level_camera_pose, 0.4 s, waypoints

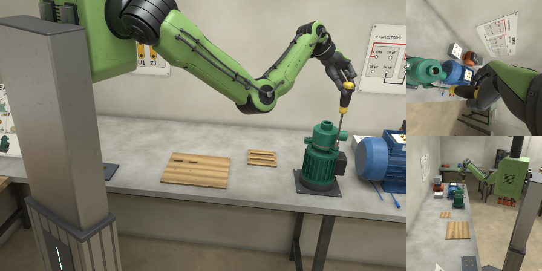R 463 383 1073, 44 78 -45, 63 9 77, 35, tips 15 22 124, 24 72 125, 6 71 125, -10 40 66. Base. Camera 767, 1 46 89, 100 -2 0
R616596518544578455563509577035t500500500i500500500m500500500r500500500 B500500500

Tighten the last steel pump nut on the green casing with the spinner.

R616596518543578455563509577030t500504500i499496500m500497500r500500501
